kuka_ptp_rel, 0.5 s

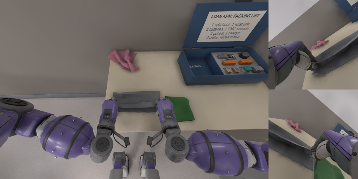R joints 42 51 -87 132 -53 -83 96, 348 -121 798, 54 0 -84, 84 0 54, 0, tips 14 40 125, 20 50 125, 4 49 126, -13 47 122. L joints 71 39 -120 131 -42 -104 108, 347 91 797, 53 0 -85, -85 0 -53, 0, tips 15 -39 125, 20 -53 126, 5 -52 126, -12 -47 122. Torso joints 421. Base. Head 0 60. Camera 156 0 1285, 50 0 -87, 0 -100 0

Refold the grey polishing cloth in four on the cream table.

R: PTP_REL {A1 -0.18, A2 0.04, A3 -0.10, A4 0.02, A5 -0.27, A6 -0.07, A7 0.09}
L: PTP_REL {A1 -0.33, A2 -0.12, A3 -0.08, A4 -0.26, A5 -0.64, A6 -0.22, A7 -0.03}
